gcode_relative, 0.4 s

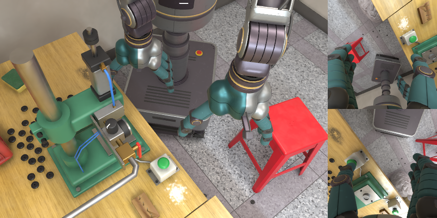R 534 -79 857, -11 -5 -99, -21 98 -3, 202, tips 0 -114 234, 37 116 235, 0 116 235, -37 116 235. L 757 224 972, 0 0 -100, 21 -98 0, 202, tips 0 119 232, 37 -117 234, 0 -117 234, -37 -117 234. Camera 1201 93 1727, -54 -6 -84, -16 99 3

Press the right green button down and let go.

T1 G91 G1 X-18.9 Y15.9 Z72.3
T1 M100 (thumb) 0.0 -8.5 -3.5
T2 G91 G1 X-0.3 Y-0.3 Z0.3 A0.0 B0.0 C0.0 S201.3
